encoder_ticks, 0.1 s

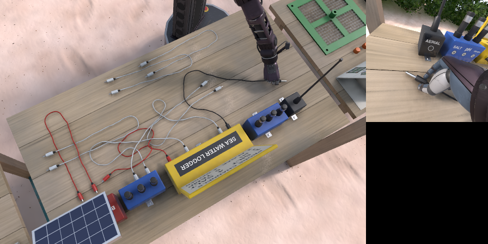R joints -66 129 12 91 -150 29 -22, 540 -426 13, 32 20 -93, 53 -85 0, 10, tips 14 23 105, 13 52 106, 6 38 53, -8 36 47, -18 35 43. Torso joints 637. Base. Camera 424 -1193 1231, -11 30 -95, 86 50 6
1297,3518,2186,3078,336,2380,1795,10,14,23,105,13,52,106,6,38,53,-8,36,47,-18,35,43,637,0,0,2048

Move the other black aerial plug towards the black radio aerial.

1350,3505,2162,3133,339,2406,1784,18,13,18,105,12,60,106,6,37,57,-8,34,52,-18,33,47,637,0,0,2048
